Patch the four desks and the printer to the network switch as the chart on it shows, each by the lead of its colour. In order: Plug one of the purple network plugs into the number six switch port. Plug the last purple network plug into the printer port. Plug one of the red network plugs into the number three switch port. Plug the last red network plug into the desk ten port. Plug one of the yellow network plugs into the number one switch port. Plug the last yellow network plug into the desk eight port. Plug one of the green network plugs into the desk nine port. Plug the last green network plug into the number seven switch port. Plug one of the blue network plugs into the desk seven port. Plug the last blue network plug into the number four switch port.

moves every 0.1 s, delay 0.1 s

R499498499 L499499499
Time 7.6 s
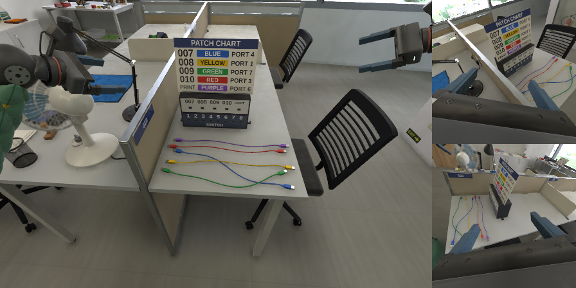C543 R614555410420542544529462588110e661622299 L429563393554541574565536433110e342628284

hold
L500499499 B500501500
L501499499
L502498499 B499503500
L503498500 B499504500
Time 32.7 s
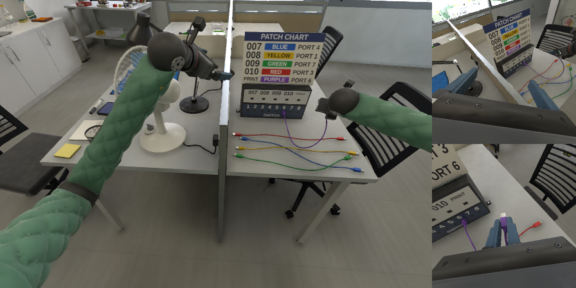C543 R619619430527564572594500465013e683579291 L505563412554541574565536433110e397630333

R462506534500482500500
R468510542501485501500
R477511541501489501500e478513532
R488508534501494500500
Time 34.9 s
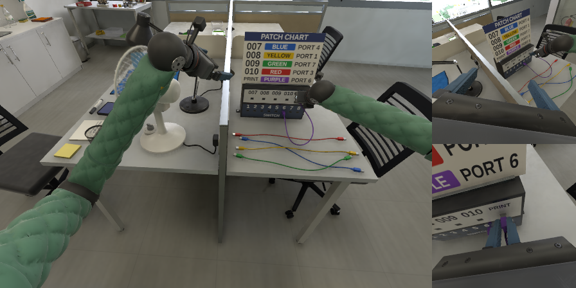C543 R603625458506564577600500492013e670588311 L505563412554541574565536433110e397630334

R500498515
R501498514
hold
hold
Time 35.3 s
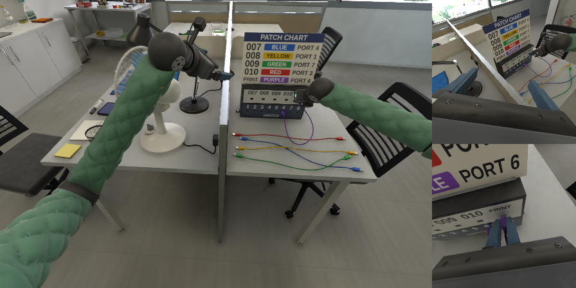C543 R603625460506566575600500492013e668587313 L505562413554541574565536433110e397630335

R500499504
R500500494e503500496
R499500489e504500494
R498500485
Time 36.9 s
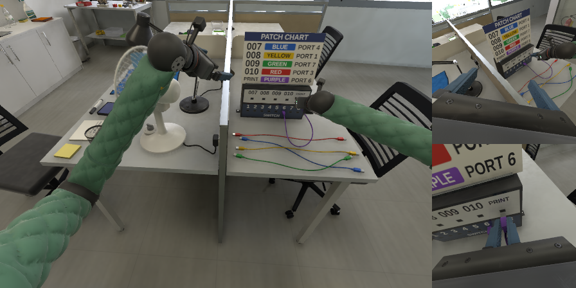C543 R603626455506551586600501493013e672591304 L505563412554541574565536433110e397630333

R500498505
R499498505
R499498504
R500497504
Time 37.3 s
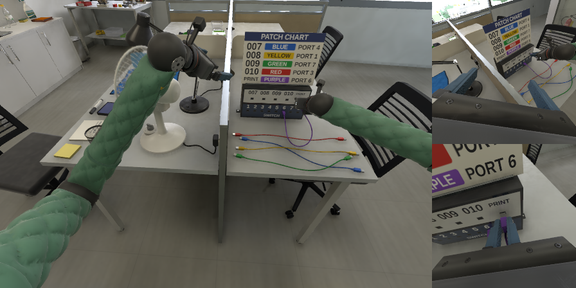C543 R603626457506549587600501493013e671592305 L505563412554541574565536433110e397630333

hold
hold
hold
R500498505
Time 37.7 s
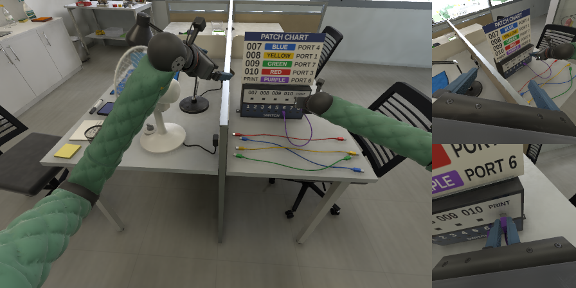C543 R603626458506550587600501493013e671592306 L505563412554541574565536433110e397630333

R500498509
R500498511
R500498513
R500499513502500500500
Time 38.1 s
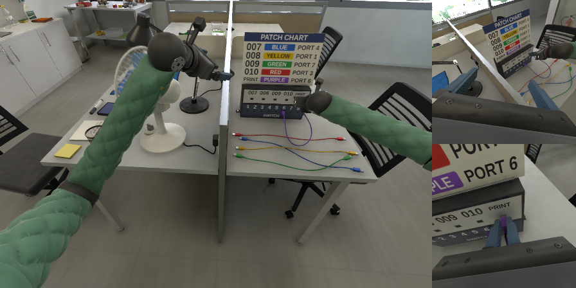C543 R603626460506550586600501493013e670592308 L505563412554541574565536433110e397630334

hold
hold
hold
R500499504501500500500
R499498500500500500513
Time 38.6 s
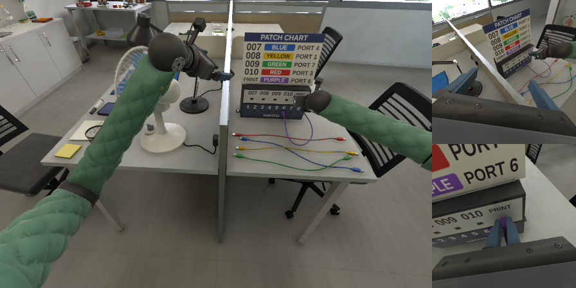C543 R603626461506550586600501493013e669592309 L505563413554541574565536433110e397630334

R499498500e498499504
hold
R499497499
hold
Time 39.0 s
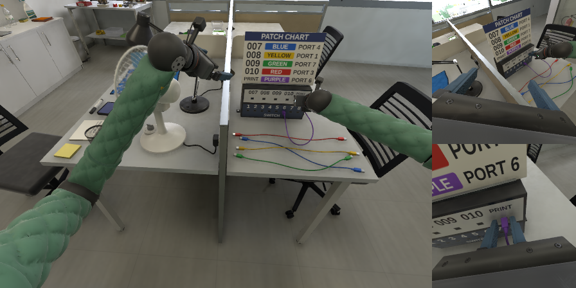C544 R603626461506551586600501492026e670591308 L505563412554542573565536433110e397630333

hold
R499497497
R497493489500499500500
R494487478500497500500
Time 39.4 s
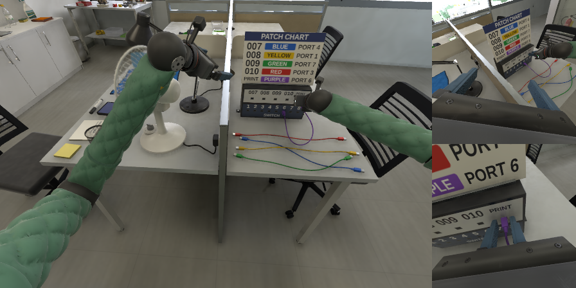C543 R603625460506550586600501493026e670591307 L505563412554541574565536433110e397630333

R486482469499491499500
R478481467498485499500
R474484472498482500500
R474490479498481500500e507485495
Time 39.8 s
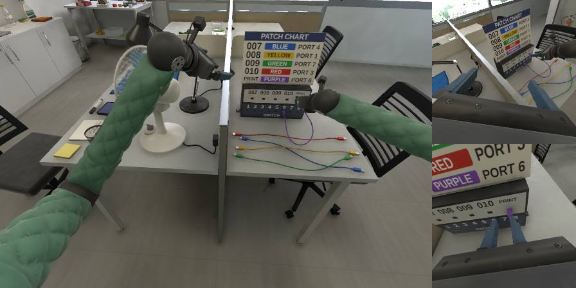C543 R598620449496551586600500504026e676586301 L505563412554541574565536433110e397630333

R472495485497480500500e504486500
R474496489497480499500e501486505
R473497491498480499500e498487509
R474497492498481499500e497489510
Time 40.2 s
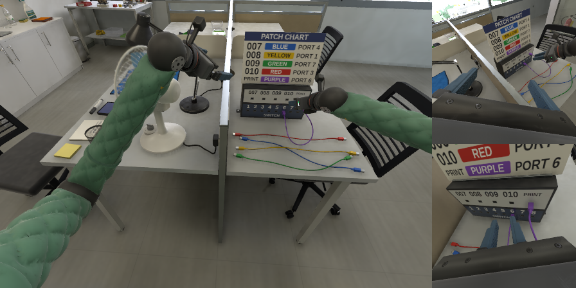C543 R587617443474555580595500531026e679580299 L505563412554541573565536433110e397630333

R474498492498480499500
R473500492498480499500
R472501492498480499500
R473502492498481499500
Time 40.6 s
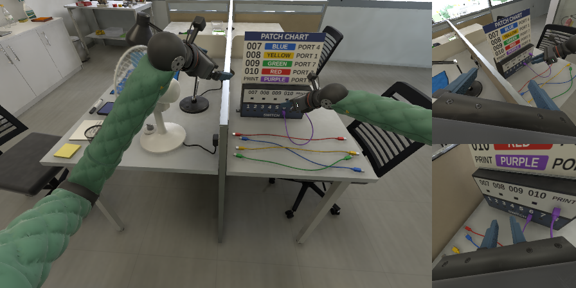C543 R577617440454557568583499556026e678575302 L505563412554541574565536433110e397630333

R472503492498481499500
R472505492498481498500
R470506492498480498500
R470508492499480498500
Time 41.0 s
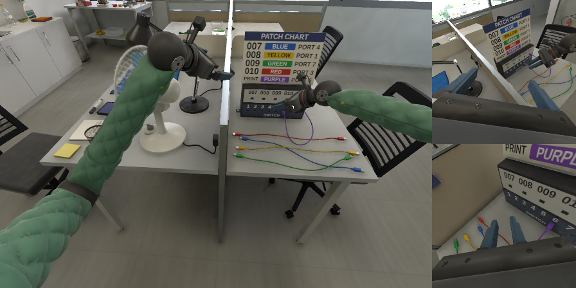C543 R566620437439560552564500577026e675576307 L505563412554541574565536433110e397630333

R470511492499481498500e480515523
R470513492499481498500e478515524
R467514492499481498500
R467518493499481498500
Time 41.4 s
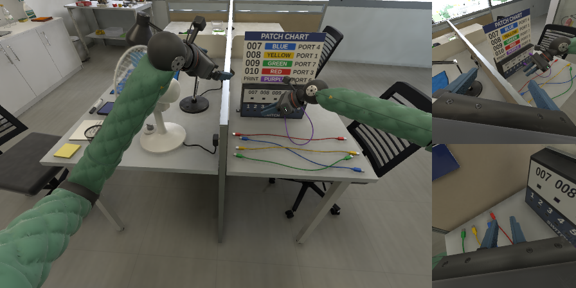C543 R553625434429563532540500591026e668581315 L505563412554542574565536433110e397630333

R464524493500481498500
R464530493500483498500
R469530495500487498500
R476526497500492498500
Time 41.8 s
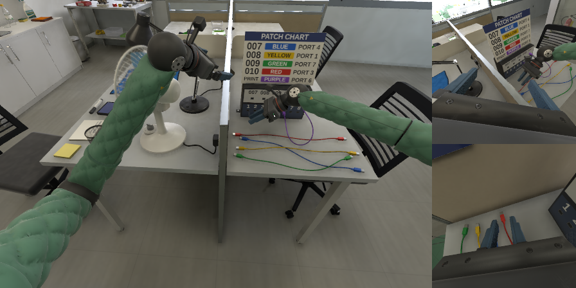C544 R539635432425565512515500599026e657589325 L505563412554542574565536433110e397630333

R485519498500496499500
R490512498
R496505499
hold
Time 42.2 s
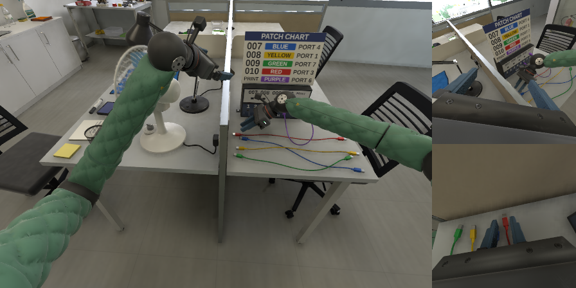C544 R532644431425566505507500600026e651594329 L505563411554541574565536433110e398630333

hold
hold
R493506500500500500494
R488514501
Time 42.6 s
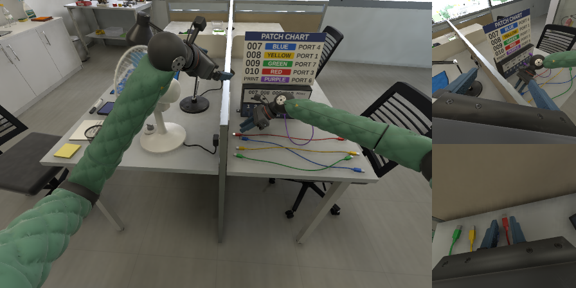C544 R532645431425566505507500600026e651594329 L505563411554541574565536433110e398630333

R490517500
R497513500
R499508499
R499504499
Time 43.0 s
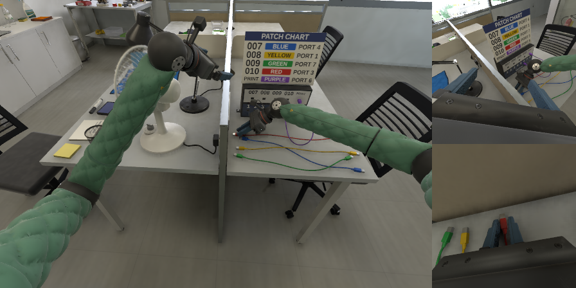C544 R529652432425566505507500600020e648597330 L505563411554542573565536433110e398630333

hold
hold
R499498499500500500480
hold
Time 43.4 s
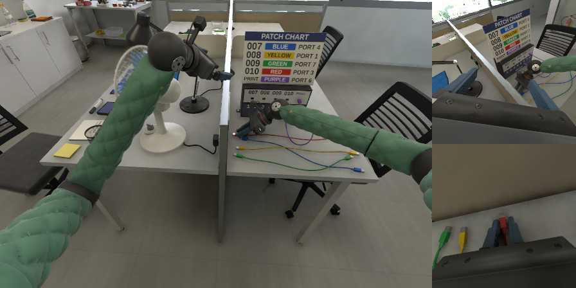C544 R529653432425565505507500600020e648598330 L505563411554541574565536433110e398630333

hold
hold
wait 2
R500486499500501499500e498493505
R501472499500503500500
